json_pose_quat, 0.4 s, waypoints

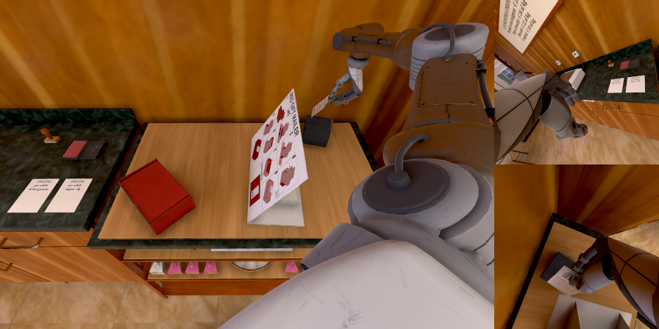R 527 -796 224, 48 36 -80, -64 -48 -60, 0, tips 17 43 133, 24 55 135, 6 55 134, -11 51 131. L 562 450 401, 21 2 -98, -97 -9 -21, 50, tips 13 -18 134, 25 -84 135, 7 -84 135, -11 -84 131. Base. Head -38 49. Camera 117 -49 724, 52 -40 -76, -61 -79 0
{"right": {"position": [0.527, -0.796, 0.224], "rotation": [0.282, -0.848, 0.425, -0.142], "gripper": 0.000, "thumb": [0.017, 0.043, 0.133], "index": [0.024, 0.055, 0.135], "middle": [0.006, 0.055, 0.134], "ring": [-0.011, 0.051, 0.131]}, "left": {"position": [0.562, 0.450, 0.401], "rotation": [0.078, -0.733, 0.671, -0.073], "gripper": 0.050, "thumb": [0.013, -0.018, 0.134], "index": [0.025, -0.084, 0.135], "middle": [0.007, -0.084, 0.135], "ring": [-0.011, -0.084, 0.131]}, "base": [0.000, 0.000, 0.000], "head": [-0.658, 0.854]}

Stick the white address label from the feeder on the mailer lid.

{"right": {"position": [0.531, -0.775, 0.294], "rotation": [0.311, -0.900, 0.291, -0.099], "thumb": [0.013, 0.054, 0.129], "index": [0.024, 0.052, 0.133], "middle": [0.006, 0.052, 0.133], "ring": [-0.011, 0.052, 0.131]}, "left": {"rotation": [0.077, -0.730, 0.674, -0.075], "thumb": [0.013, -0.019, 0.134], "index": [0.025, -0.083, 0.136], "middle": [0.007, -0.084, 0.136], "ring": [-0.011, -0.085, 0.131]}, "base": [0.000, -0.001, 0.000]}
